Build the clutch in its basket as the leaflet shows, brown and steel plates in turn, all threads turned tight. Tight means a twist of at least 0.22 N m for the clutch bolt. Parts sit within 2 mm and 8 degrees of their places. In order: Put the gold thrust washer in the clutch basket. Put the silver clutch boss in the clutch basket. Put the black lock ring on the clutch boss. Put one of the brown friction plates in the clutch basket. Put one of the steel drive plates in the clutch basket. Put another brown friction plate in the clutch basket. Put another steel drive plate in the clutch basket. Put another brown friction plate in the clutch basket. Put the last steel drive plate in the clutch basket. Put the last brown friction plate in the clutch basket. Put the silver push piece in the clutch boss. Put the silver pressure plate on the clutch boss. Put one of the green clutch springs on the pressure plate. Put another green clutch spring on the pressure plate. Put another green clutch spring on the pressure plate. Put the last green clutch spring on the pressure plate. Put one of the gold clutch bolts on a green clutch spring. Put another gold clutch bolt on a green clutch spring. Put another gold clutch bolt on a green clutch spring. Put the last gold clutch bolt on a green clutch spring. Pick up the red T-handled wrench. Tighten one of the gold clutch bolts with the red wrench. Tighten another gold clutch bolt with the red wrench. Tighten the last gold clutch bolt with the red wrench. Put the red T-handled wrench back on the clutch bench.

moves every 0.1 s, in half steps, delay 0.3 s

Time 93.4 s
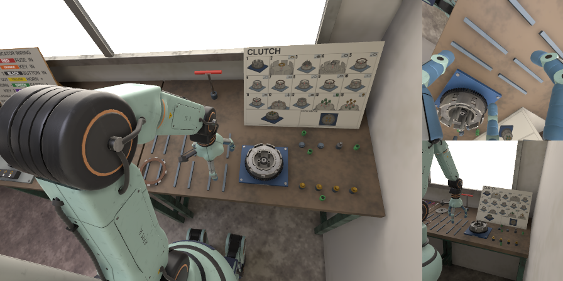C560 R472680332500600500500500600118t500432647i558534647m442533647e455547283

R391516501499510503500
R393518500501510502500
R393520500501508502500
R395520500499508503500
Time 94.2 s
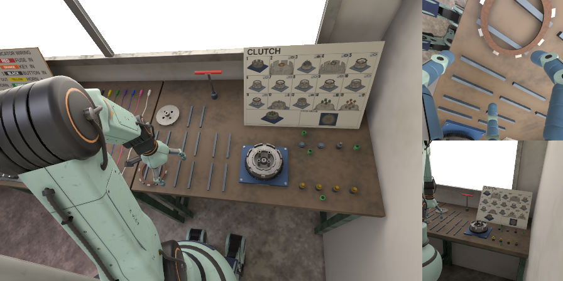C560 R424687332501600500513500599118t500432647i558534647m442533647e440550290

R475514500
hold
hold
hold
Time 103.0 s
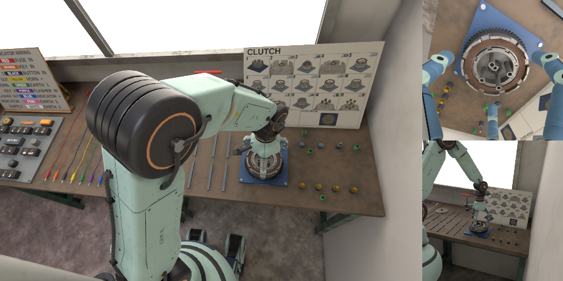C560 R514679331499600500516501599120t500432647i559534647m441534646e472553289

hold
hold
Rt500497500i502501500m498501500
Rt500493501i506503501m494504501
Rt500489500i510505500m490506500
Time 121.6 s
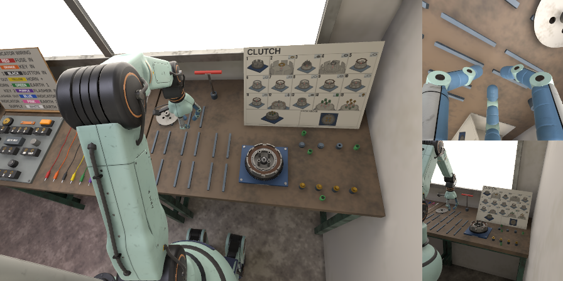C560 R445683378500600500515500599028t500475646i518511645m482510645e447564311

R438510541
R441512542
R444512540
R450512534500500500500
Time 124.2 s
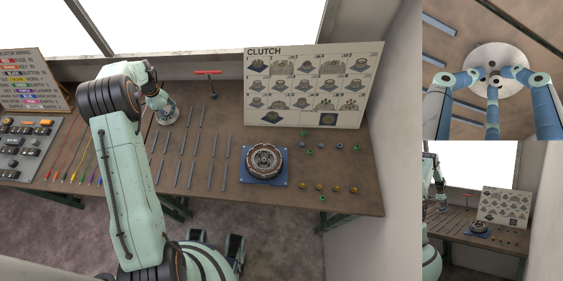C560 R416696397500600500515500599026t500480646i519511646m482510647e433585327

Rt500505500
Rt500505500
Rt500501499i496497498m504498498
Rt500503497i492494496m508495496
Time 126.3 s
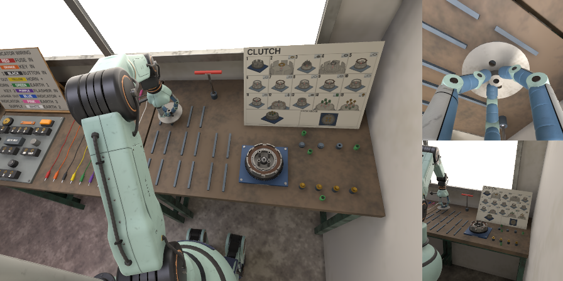C560 R423686393500600500515500599016t500489646i517509646m485508646e438574320

R590482439499502498500
R590484439
R590486439
R590486439m510497496
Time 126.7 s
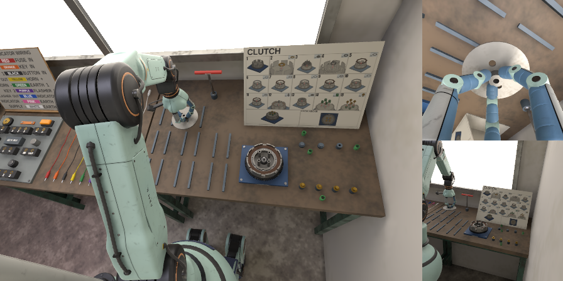C560 R444680378500600500515500599016t500489646i517509646m485508646e447563310

R588488440
R588490440
R590490439
R590492439
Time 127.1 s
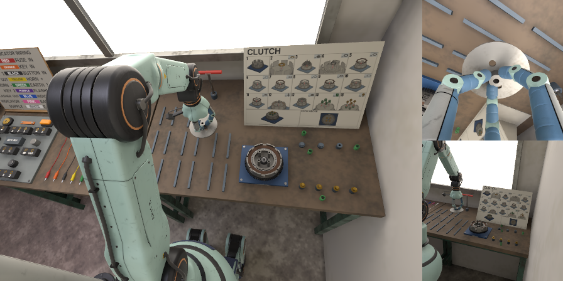C560 R461677367500600500516500599016t500489646i517509646m485508646e454556300

R590492439499502498500i489496495m511495495
R589494442
R591496441
R588500440
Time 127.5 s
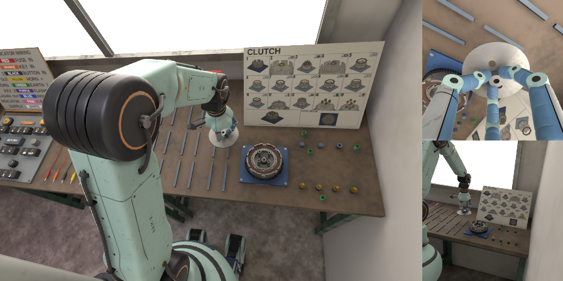C560 R483675352499600500516500599016t500489646i517509646m485509646e460552292

R585504442
R570506453
R549510469
R527510483
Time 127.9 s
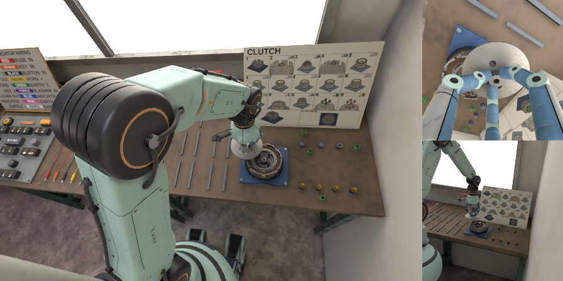C560 R502674339499600501517500599016t500489646i517509646m485508646e466550288

R511506494
hold
R500498500499500498500
hold
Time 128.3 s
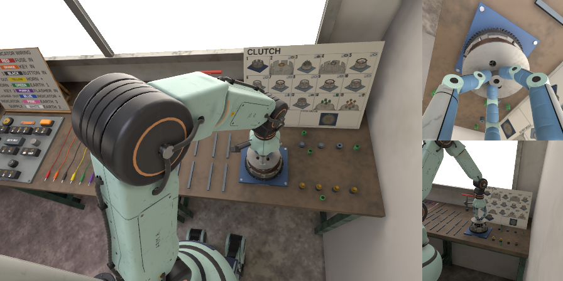C560 R514676331499600500517500599016t500489646i517510646m485508646e470551287

hold
R500504500502498499500
R500508500504494498500
R500510500
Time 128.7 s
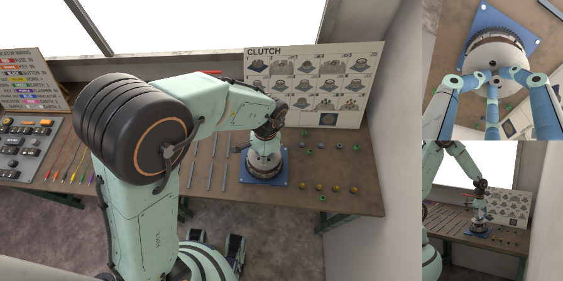C560 R514676331500600500517500599016t500489646i517510646m485508646e470551287

R500512500
R500510500
hold
hold
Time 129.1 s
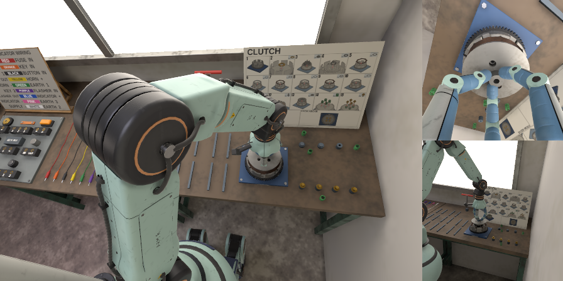C560 R514677331501600501515499599016t500489646i517510646m485508646e470552287

hold
R500510500m511497495
R500522500
R500524500
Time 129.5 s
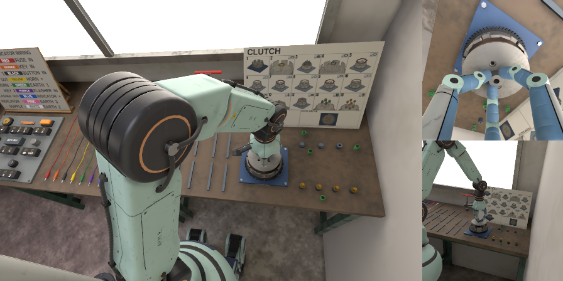C560 R514679331501600501515499599016t500489646i517510646m485508646e471552288

R500520500
hold
R501504502
hold
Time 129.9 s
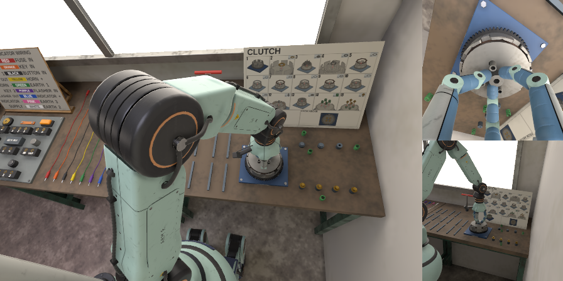C560 R514683331501600501515499599016t500489646i517509646m485509646e473554290

hold
Rt500504498i492497497m508497497
Rt500501499i497499499m503499499
Rt500499500i501501500m499501500
R500500500t500497500i503502500m497502500
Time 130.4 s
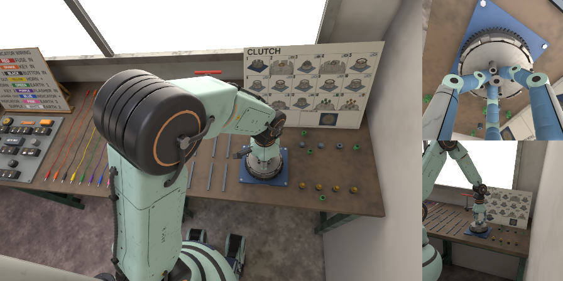C560 R514684331501600501515499599016t500489646i517509646m485509646e473554291

Rt500495500i504503500m496503500
Rt500490500i505504500m495504500
Ri505504500m495504500
Rm496504500
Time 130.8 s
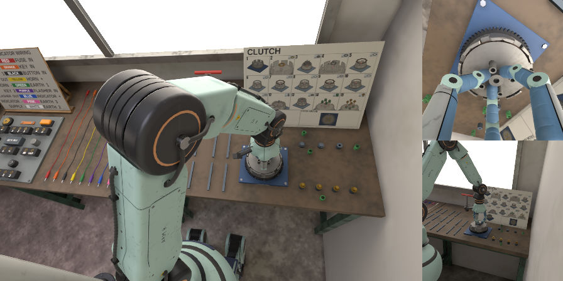C560 R514684331501600501515499599019t500487646i518510647m483509646e473554291

Ri503503500m497503500
hold
hold
Ri499501500
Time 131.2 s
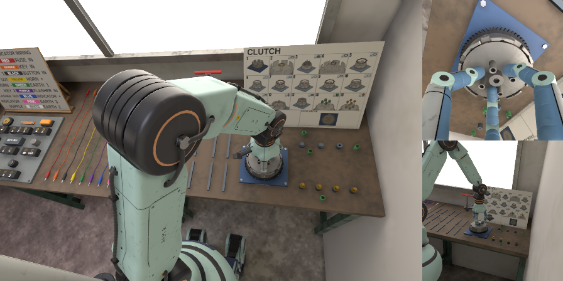C560 R514684331501600501515499599033t500478646i524513646m478512646e473554291

Rm501501500
Ri498500500
Ri498500500m502500500
Ri498500500
Ri497500500m502500501
Rm502500501
Ri497500500m503500500
R500492500t500503501i495497500m506497500
R500478500m506497499
R501462502i495497499
R504446503t500502499i496498499m504498498
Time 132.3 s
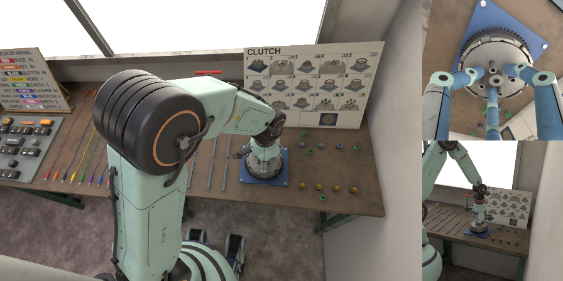C560 R514684331501600501515499599035t500478646i524514647m477513647e473554291

R523448505500498500500t500500499i497499500m501499500
R560468513500494500500
R587496521498490501500t500499500
R596520525498490501500
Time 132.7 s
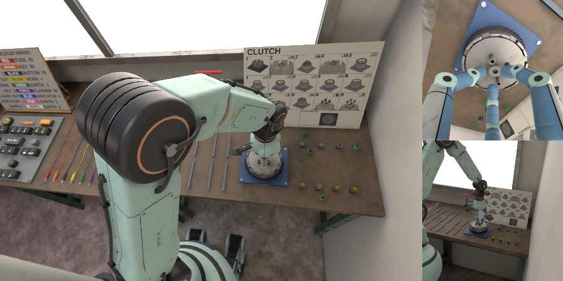C560 R514676331501600501515498599025t500481647i519510646m483510646e470551287

R596534525498488501500
R592542522498488501500
R587548521499488498500
R582554521499490498500
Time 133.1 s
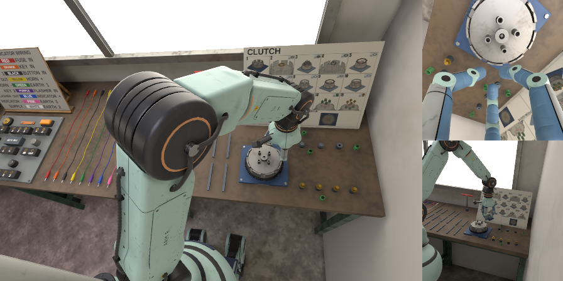C560 R530674335500600501509499600023t500480646i517510647m483510647e478556290

R570552519499492498500
R546546513
R524532507
R508514502
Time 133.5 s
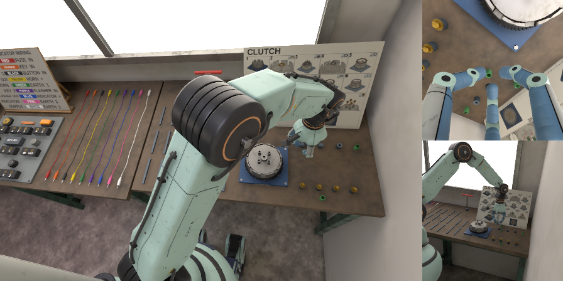C560 R549684340499600499500501600023t500480646i517510647m483510647e493569298

R502504499
hold
hold
R501514502
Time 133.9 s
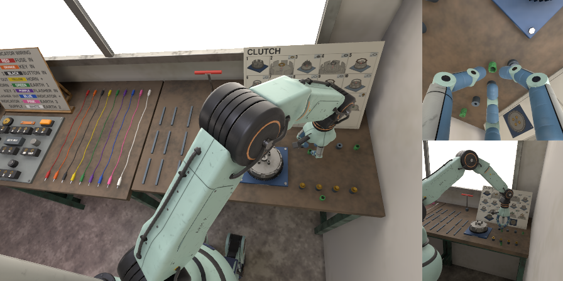C560 R556691341500600499498501600023t500480646i517510647m483510647e499576301

R501530502500498500500
R500536500
R500530500
R500518500
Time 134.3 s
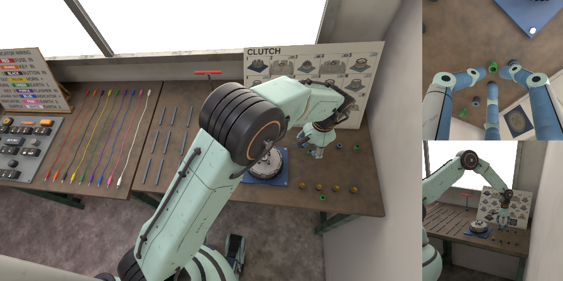C560 R556692341500600499498501600023t500480646i517510647m483510647e499577301

hold
hold
hold
Rt500504501i495497500m505497500
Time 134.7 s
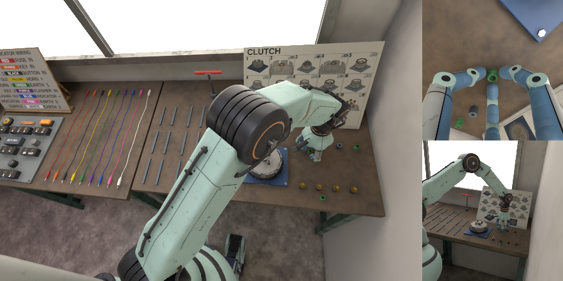C560 R556698341500600499497501600023t500480646i517510647m483510647e501580303

hold
Rt500505500m505497500
Rt500506500i495497500m505497500
Rt500506500i495497500m505497500
Rt500502499i497498498m503498498
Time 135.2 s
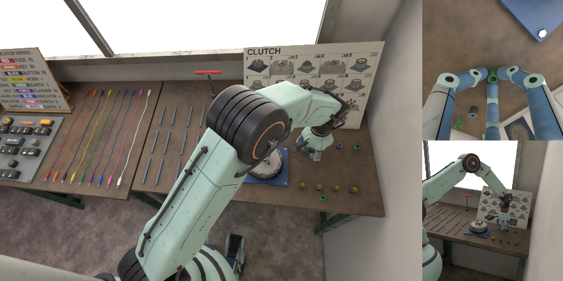C560 R556698341500600499497501600016t500483647i513508647m487508647e501580303

Rt500505496i493496495m507496495
Ri492495494m508495494
Ri493496496m508496496
hold
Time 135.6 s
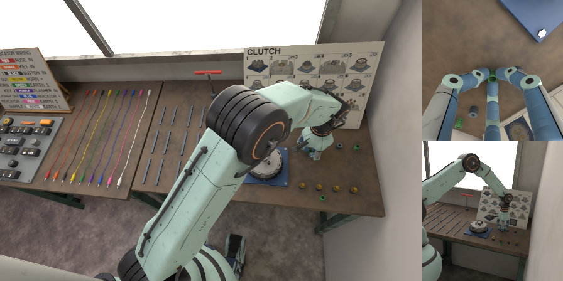C560 R556698341500600499497501600012t500485648i512507648m488507648e501580303

Rm507497497
hold
hold
hold
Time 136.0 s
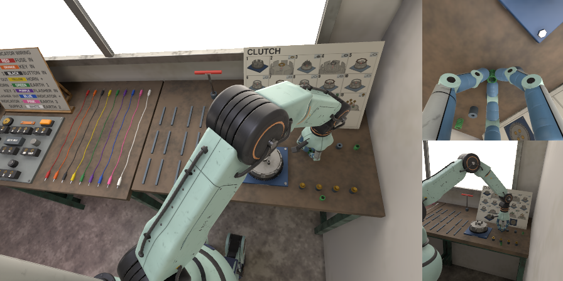C560 R556698341500600499497501600011t500486646i511506646m489506647e501580303

R493492499
R477480496
R459464493
R443448492
R432440492
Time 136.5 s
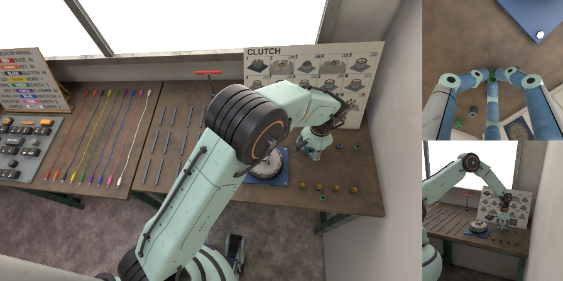C560 R556698341500600499497501600011t500486646i511506646m489506647e501580302

R426438490
R423440488
R423444488
R423452488
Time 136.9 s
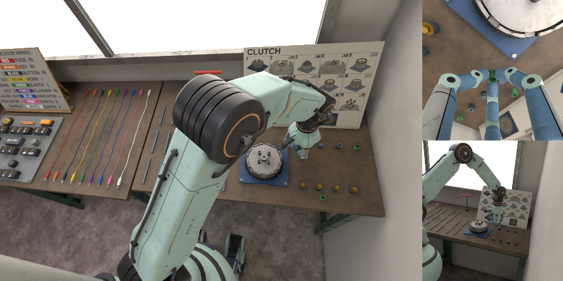C560 R542686339500600499497501600011t500486646i511506646m489506647e491569299

R425466489m507495496
R441488492
R466510496
R484516500
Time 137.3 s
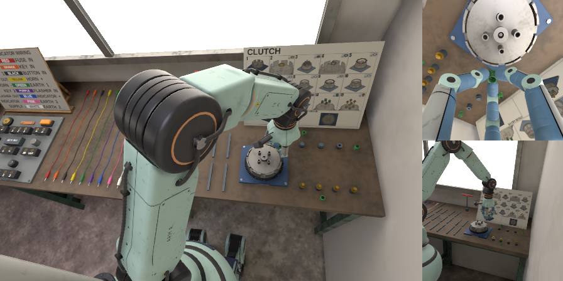C560 R526675337501600499497501600011t500486646i511506646m489506647e478557292

R496510500
hold
hold
hold
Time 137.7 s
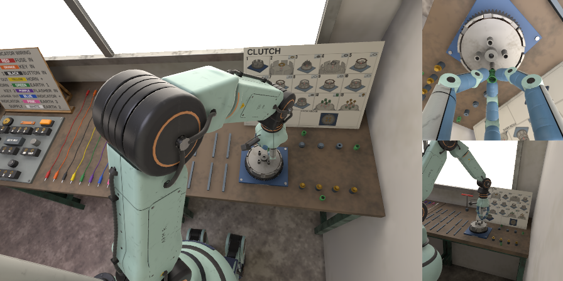C560 R519676336500600499497501600011t500486646i511506646m488506647e473554290

R500504500
R500508500
R500514500
R500518500502500499500
R500518500
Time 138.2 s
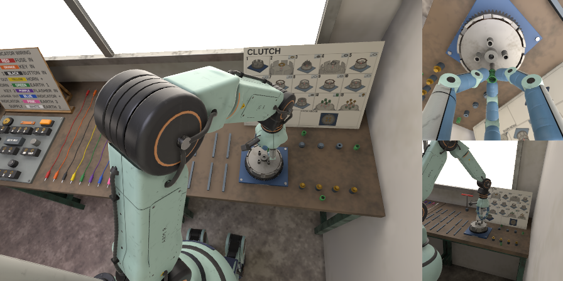C560 R519676336500600499497501600011t500486646i511506646m488506647e474554291

R500516500
R500510500
hold
hold
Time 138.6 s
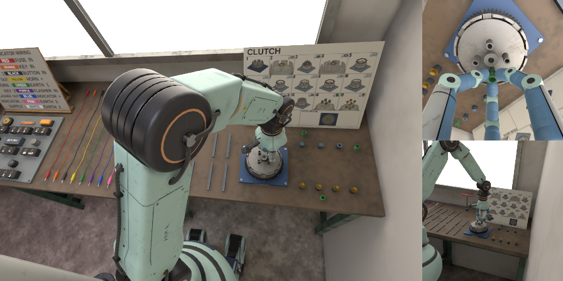C560 R519680336500600500497500600011t500486646i511506646m488506647e475555292

hold
Rt500503499i497498498m504498498
Rt500501500i499500500m501500500
Rt500498500i502501500m498501500
Rt500496500i503502500m497502500
hold
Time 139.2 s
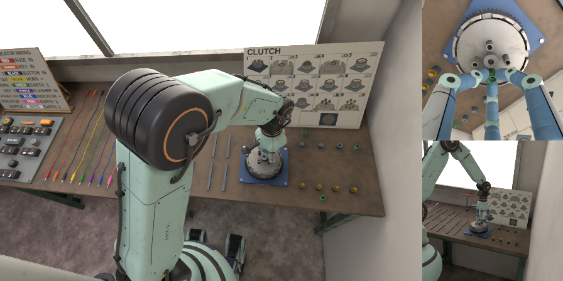C560 R519681336500600500497500600012t500485646i512507646m488506647e475556293

Rt500498500i502501500m497501500
Ri502501500m498501500
hold
hold
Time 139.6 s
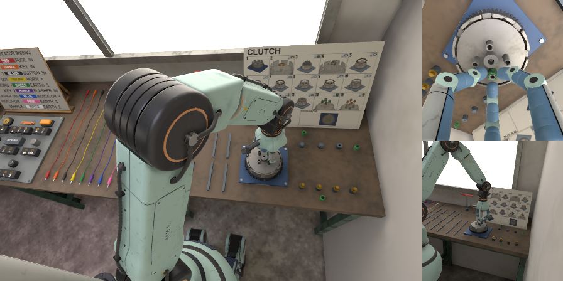C560 R519681336500600500497500600019t500481647i514508646m485508647e475556292

Rm500501500
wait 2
R500480500t500499500i501501500m499501500
R506464503
R530468522500504500500
R559488541500506500500
R575510554498508501500
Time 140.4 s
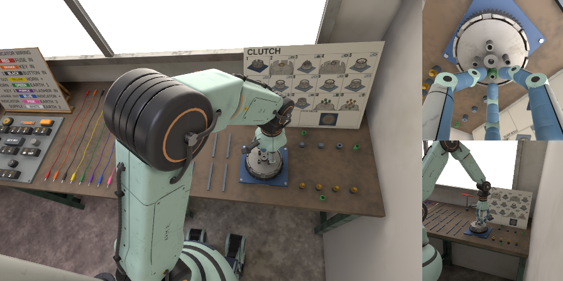C560 R519679336500600500497500600021t500481647i516509646m484509647e475555292

R580524559500510500500
R580532559500510500500
R579534557502510499500
R577540553502510499500
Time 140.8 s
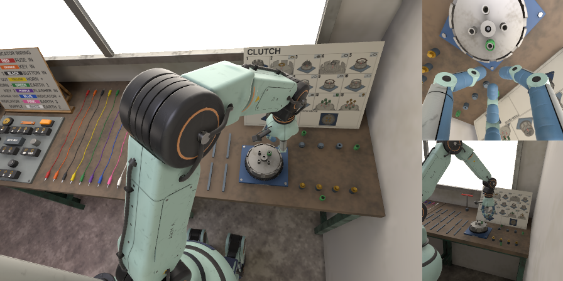C560 R529676343500600499501501600023t500481647i517510646m483510647e480560296

R570544548502508499500
R551542536502506499500
R531534524
R513518511
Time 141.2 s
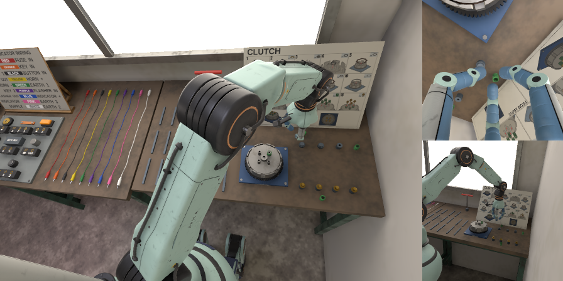C560 R544682354499600499508501600023t500481647i517510646m483510647e493575305

R504506503
hold
hold
R502516499
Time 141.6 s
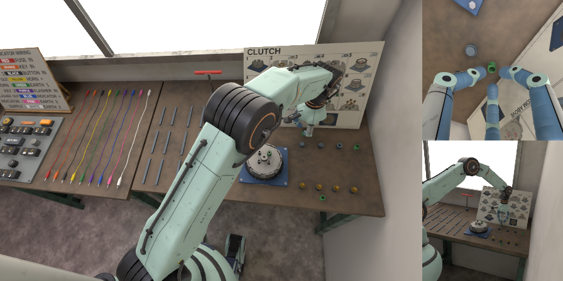C560 R554691361499600499512501599023t500481647i517510646m483510647e499586309

R501532497
R501536497
R500530500
R500518500
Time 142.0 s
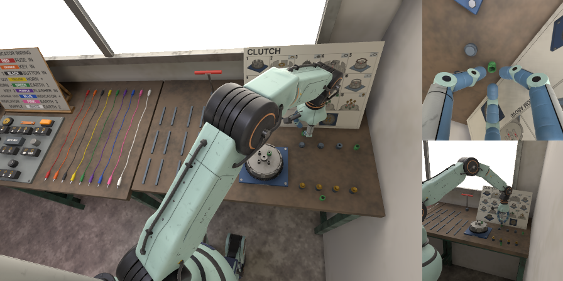C560 R554692361500600500512500599023t500481647i517510646m483510647e499586309

hold
R500500500
hold
Rt500505500i496497500m505497500
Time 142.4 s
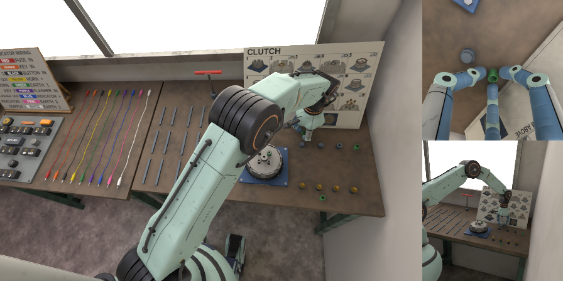C560 R555698361500600500512501599023t500481647i517510646m483510647e501589311

hold
Rt500505500i496497500
Rt500505500i496497500m505497500
Rt500505500i495498500m505497500
Rt500502499i497498498m504498498
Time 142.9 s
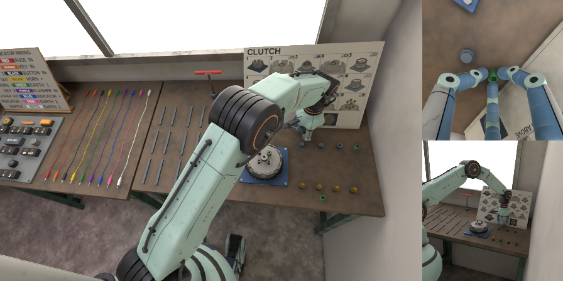C560 R555698361500600500512500599015t500485647i514508647m487508647e501589311

Rt500505497i493496496m507496495
Ri493496495m508496494
Rt500505497m507496496
hold
